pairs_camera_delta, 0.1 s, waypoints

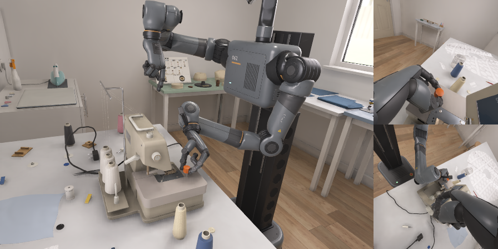R -144 -181 907, -49 61 62, 50 78 -37, 0, tips 35 77 95, 30 110 121, 6 40 65, -13 38 60. L 4 146 800, -48 81 -33, -87 -39 31, 6, tips 17 -31 123, 25 -62 125, 6 -45 64, -14 -43 56. Base. Camera 1312, 6 -92 -38

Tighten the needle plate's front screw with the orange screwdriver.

R: position x=+0 y=+1 z=+0 grip=+1 thumb thumb_x=+0 thumb_y=+0 thumb_z=+0 index index_x=+0 index_y=+0 index_z=+0 middle middle_x=+0 middle_y=+0 middle_z=+1 ring ring_x=+0 ring_y=+0 ring_z=+0 | L: position x=-11 y=-1 z=+2 rotation rx=-0.5 ry=+6.3 rz=+2.8 grip=-6 thumb thumb_x=+3 thumb_y=-12 thumb_z=-3 index index_x=-1 index_y=+12 index_z=-4 middle middle_x=+0 middle_y=+0 middle_z=+0 ring ring_x=+0 ring_y=+0 ring_z=+0 | base forward=+0 left=+0 turn_left=+0.0
